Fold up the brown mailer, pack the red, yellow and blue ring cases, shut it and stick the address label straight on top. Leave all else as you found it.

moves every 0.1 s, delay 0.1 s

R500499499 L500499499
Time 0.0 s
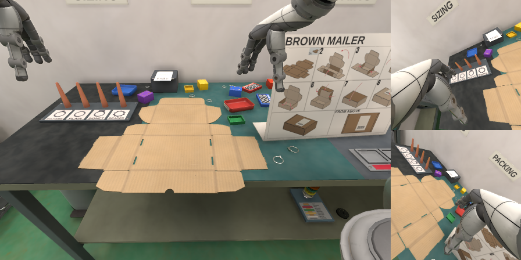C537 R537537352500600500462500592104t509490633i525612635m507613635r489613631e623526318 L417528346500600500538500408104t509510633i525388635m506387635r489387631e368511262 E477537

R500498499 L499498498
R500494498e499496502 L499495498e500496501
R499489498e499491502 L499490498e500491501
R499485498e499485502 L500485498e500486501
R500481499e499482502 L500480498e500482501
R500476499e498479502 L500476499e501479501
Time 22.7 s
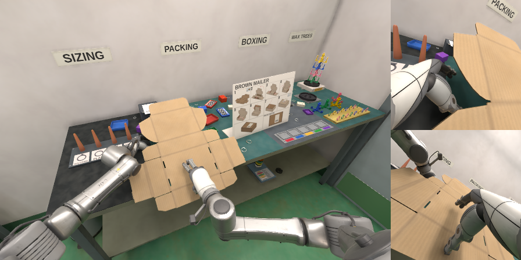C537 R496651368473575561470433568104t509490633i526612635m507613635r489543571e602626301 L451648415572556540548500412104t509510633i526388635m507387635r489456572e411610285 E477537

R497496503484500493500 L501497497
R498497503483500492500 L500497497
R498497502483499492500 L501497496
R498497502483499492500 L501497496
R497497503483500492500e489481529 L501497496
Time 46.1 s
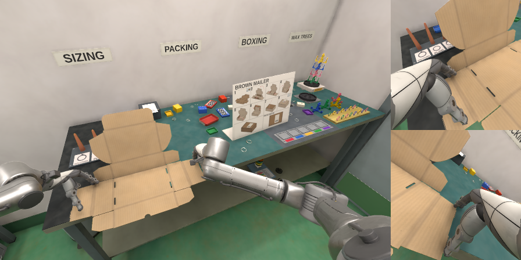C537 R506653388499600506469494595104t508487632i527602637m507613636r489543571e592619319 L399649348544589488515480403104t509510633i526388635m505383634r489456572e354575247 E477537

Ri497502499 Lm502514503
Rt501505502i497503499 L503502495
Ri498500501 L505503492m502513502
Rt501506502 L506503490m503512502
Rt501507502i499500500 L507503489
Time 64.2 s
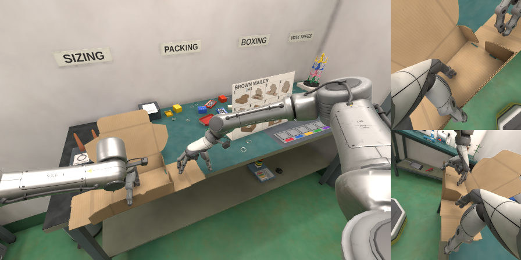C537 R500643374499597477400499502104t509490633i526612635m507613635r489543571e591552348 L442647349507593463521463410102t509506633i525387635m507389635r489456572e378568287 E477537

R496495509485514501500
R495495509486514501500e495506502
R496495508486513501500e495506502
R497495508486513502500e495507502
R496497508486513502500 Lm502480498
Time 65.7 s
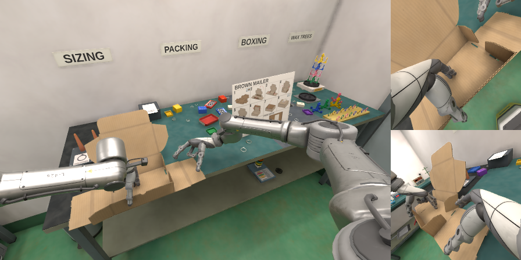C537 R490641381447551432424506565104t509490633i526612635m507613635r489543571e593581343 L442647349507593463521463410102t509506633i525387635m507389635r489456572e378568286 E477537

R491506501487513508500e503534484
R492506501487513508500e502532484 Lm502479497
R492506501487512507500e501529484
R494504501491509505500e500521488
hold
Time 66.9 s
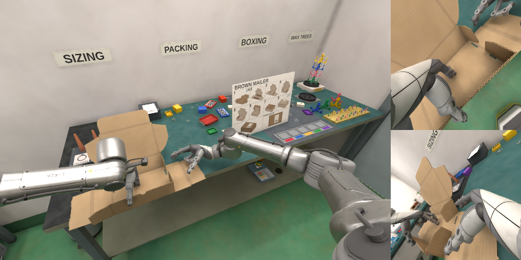C537 R485643382424522439441515579104t509490633i526612635m507613635r489543571e594600333 L442647349507593463521463410102t509506633i525387635m507389635r489456572e378568287 E477537

Rt499492497i500511495m500505497r500500506
Rt498482491i500520488m500516490r498510528
Rt497477486i499523483m499524482r497548549 Lm502479497
Rt498479485i499518484m499523481r496588535
Ri499512487r499584512
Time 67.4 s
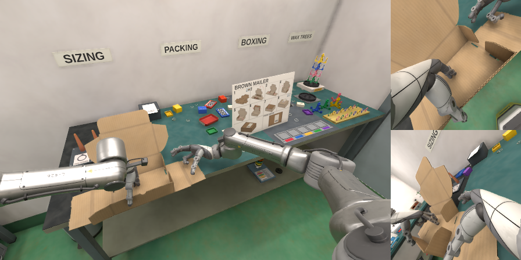C537 R485643382424522439441515579104t506470623i525633621m507632622r485566613e594600333 L442647349507593463521463410102t509506633i525387635m507389635r489456572e378568287 E477537

Rm500507493r504555489
Rt500498498r504520490
Rr502509494
Ri500501500
hold
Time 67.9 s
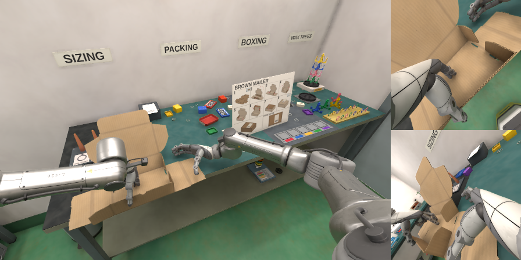C537 R485643382424522439441515579104t506461615i525642612m506642612r488642610e594600333 L442647349507593463521463410102t509506633i525387635m507389635r489456572e378568287 E477537

Rr500501499 Lm502480497
Rm500496508r497495507
Rr499495507
Rm501493508r499486509
Rm501488507r501484508
Rm501486507r501484507
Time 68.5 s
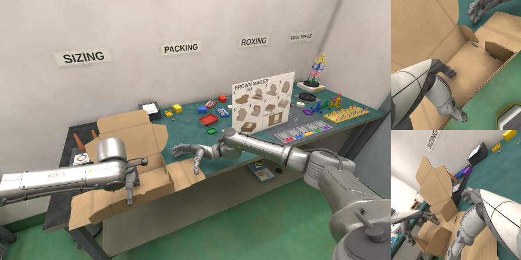C537 R485643382424522439441515579104t506461615i525643612m507637621r487633617e594600333 L442647349507593463521463410102t509506633i525387635m507389635r489456572e378568287 E477537

Rm500487506r501485506
Rm500487505r500486505
Rm500488505r500487505
Rm500488504r500488504
Rm500488504r501488504
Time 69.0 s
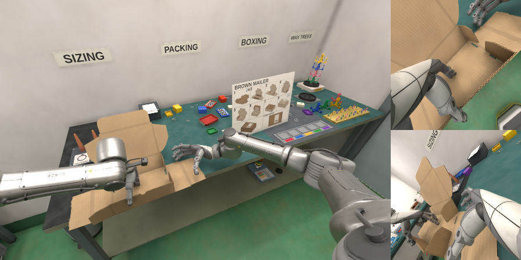C537 R485643382424522439441515579104t506461615i525643612m507616630r488610627e594600333 L442647349507593463521463410102t509506633i525387635m507389635r489456572e378568287 E477537

Rm500487503r501487503 Lm502480498
Rm500488503r501487502
Rm499487502r500487502
Rm499487502r500490501
Rm499487501
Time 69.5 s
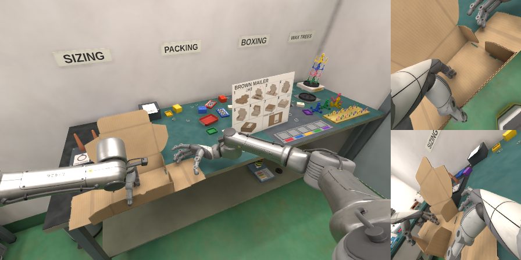C537 R485643382424522439441515579104t506461615i525643612m506594635r489589631e594600333 L442647349507593463521463410102t509506633i525387635m507389635r489456572e378568286 E477537

hold
R498500499
hold
R499500500
Lm503479497
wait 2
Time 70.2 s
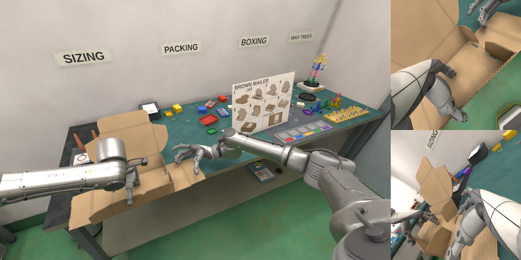C537 R485643382424522439441515579104t506461615i525643612m506586636r489587631e594600333 L442647349507593463521463410102t509506633i525387635m507389635r489456572e378568287 E477537

hold
hold
Lm502479496
hold
hold
hold
Lm502479497
hold
hold
hold
hold
hold
hold
hold
hold
hold
hold
hold
hold
hold
hold
hold
hold
Lm502480497
hold
hold
hold
hold
hold
hold
hold
hold
hold
hold
hold
hold
hold
Lm502480498
hold
hold
hold
hold
hold
hold
Lm503480497
hold
Lm503479497
hold
hold
hold
Lm502479496
hold
hold
hold
hold
Lm502479497
hold
hold
hold
hold
hold
hold
hold
hold
hold
hold
hold
hold
hold
hold
hold
hold
hold
hold
hold
hold
hold
hold
Lm502480497
hold
hold
hold
hold
hold
hold
hold
hold
hold
hold
hold
hold
hold
hold
hold
hold
hold
hold
hold
hold
hold
hold
Lm503481498
hold
hold
hold
hold
hold
hold
hold
Lm502480497
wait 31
R483502498500498500500
R468505495500497500500
R466505492500497499500 Lm502481498
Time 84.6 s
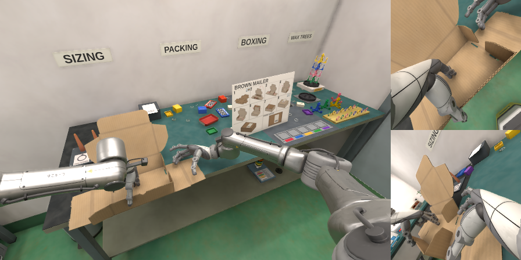C537 R480643382425522438440515578104t506461615i525643612m506586636r489587631e592600334 L442647349507593463521463410102t509506633i525387635m507388635r489456572e378568287 E477537

R474502491
R480500491
R482500490500501500500m501500500e493499504
R489500487500502500500e502496501
R497500483500503500500
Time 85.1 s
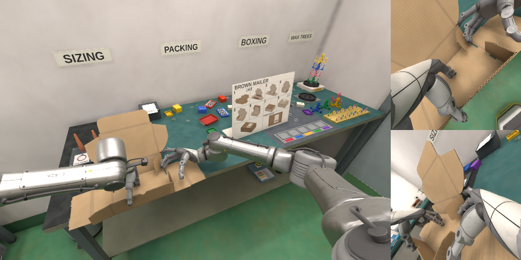C537 R469644377426522437439515578104t506461615i525643612m506585635r489587631e585602337 L442647349507593463521463410102t509506633i525387635m507389635r489456572e378568286 E477537

R501500482501505500500
R500500483502506499500 Lm502480497
R496501486502507499500m500501500
R493503489503507500500
R494508493m499502499
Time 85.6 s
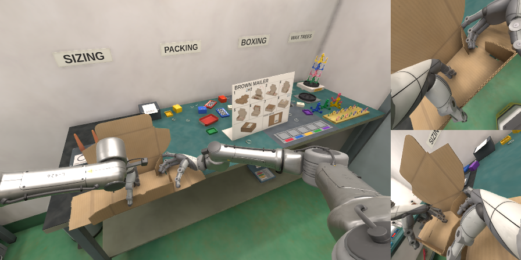C537 R468645369419524446448513584104t506461615i525644611m507586635r489587631e592598336 L442647349507593463521463410102t509506633i525387635m507389635r489456572e378568286 E477537

R496512497 Lm502480497
R498515500500500500500m498501499
R499515500m499500501 L499509495
R499513499m500499501r497502501 L499491493491499497500t500500501
Rr494504502 L499471492490498496500t499503500
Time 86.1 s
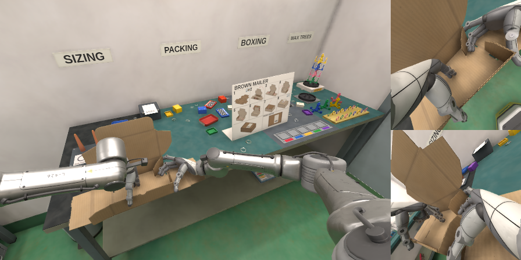C537 R467649369418525449450510586104t506461614i525643611m506587635r493584630e591602334 L442647349508592462521462410104t509506633i525387635m507385635r489456572e378568287 E477537

Rm500499500r494507502 L496454493493502497500t499504500m501493498
Rr493511502 L491447492498509499500m499512503e489464494
Rr493515502 L485452491502514500500m498516503e484466487
L481462489505516500500m498514502
L477479486507517501500
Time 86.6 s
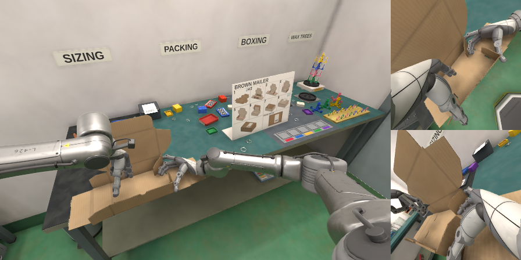C537 R467648369418525449450509586104t506461614i525643611m507586635r493583631e592602333 L438624344504591458509458410104t509510633i525387635m507383635r489456572e373553284 E477537

Rr494504500 L474494482508517501500
Rr493506500 L472503480508516501500
Rr493509500 L471504480508516501500
Rr493512501 L472504481508516501500
Rr493515501 L472504481509516501500
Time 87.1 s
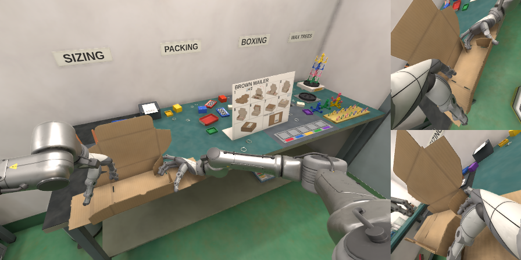C537 R467648369418525449449509586104t506461614i525644611m507586635r493583630e592602333 L425622335491596473482472406104t509510633i525387635m506387635r489456572e361551267 E477537

Rr493516501 L472505481509516501500e480497459
L471506482508516500500e483496459
L467510489506516498500
L462515495503517496500
L460517499502518495500
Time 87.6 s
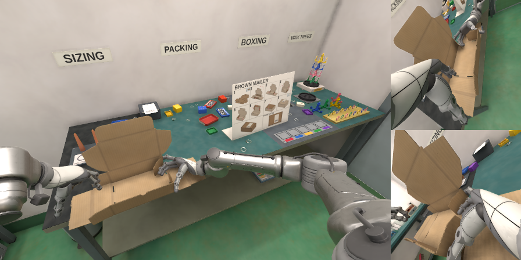C537 R467648369418525449449509586104t506461614i525644611m507587635r493585630e592602334 L409626328486599490455485412104t509510633i525387635m506387635r489456572e351550246 E477537

L461517500502518495500
L462517502502517495500
L465517506502517495500
L470518511500518496500
L478517514499517496500
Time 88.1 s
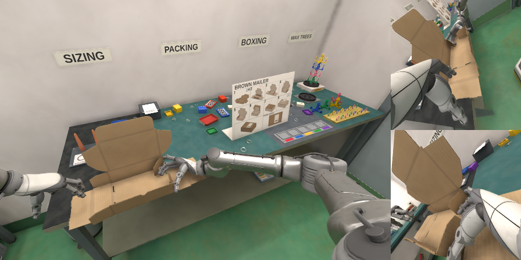C537 R467648369418525449449509586104t506461614i525644611m507587635r493585630e592602334 L390635330494600497428493430104t509510633i525387635m506387635r489456572e349548239 E477537

L489511510499511498500
L496504504
L500500500500501500500
hold
hold
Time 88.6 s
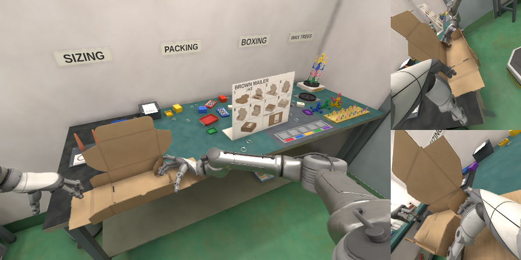C537 R467648369418525449449509586104t506461614i525644611m507587635r493584630e592602333 L386638333496600497420495441104t509510633i525387635m506387635r489456572e350552244 E477537

hold
hold
L499501501
hold
L499501501
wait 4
Le499513495
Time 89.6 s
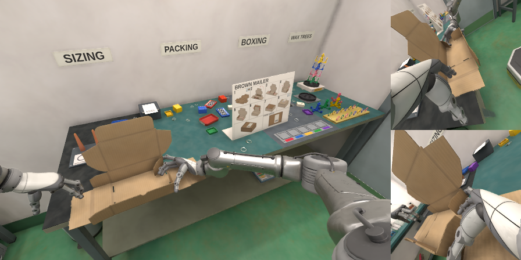C537 R467648369418525449449509586104t506461614i525644611m507587635r493584630e592602333 L386639333496600497420495441104t509510633i525387635m506387635r489456572e350553244 E477537

Le498524491
Le499529491
Le500528491
Le502529494
hold
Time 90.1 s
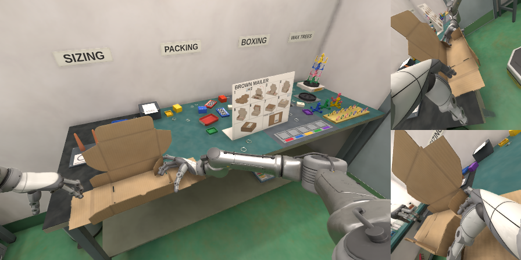C537 R467648369418525449449509586104t506461614i525644611m507587635r493584630e592603333 L386639333496600497420495441104t509510633i525387635m506387635r489456572e350566239 E477537

hold
hold
L494504516497503502500
L489508532495505503500
L487510541493506503500
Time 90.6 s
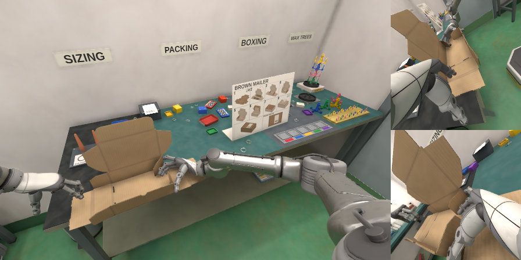C537 R467649369418525449449509586104t506461614i525644611m507587635r493585630e592603334 L384640337494600495418492443104t509510633i525387635m506387635r489456572e353570247 E477537

L488510541493506504500
Rr494503503 L487509540493506504500
L490510537494505503500
Rr494503503 L505514531499503497500
Rr494507503 L519518519504501491500
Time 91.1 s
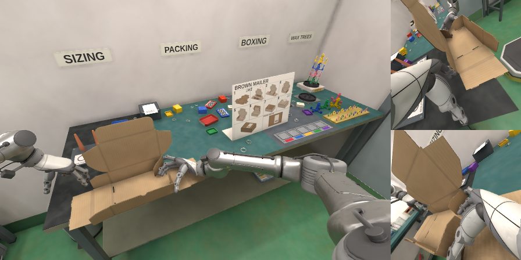C537 R467649369418525449450509586104t506461614i525643611m507586635r493583631e592603333 L378645355490598484414483452104t509510633i525387635m506387635r489456572e365574269 E477537

Rr494511502 L518514495505499491500
Rr493515501 L511506474504498494500
L511502464504498496500e473502458
L516502465506498497500e475500456
L524503471509496499500
